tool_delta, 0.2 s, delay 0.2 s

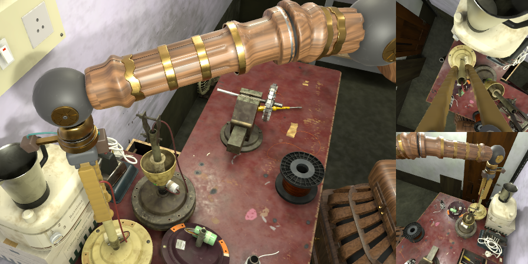R -209 717 440, 0 100 0, -27 0 96, 21. Camera 999, 1 73 68, 100 -1 0

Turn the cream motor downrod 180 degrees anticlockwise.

R500500500500500422479
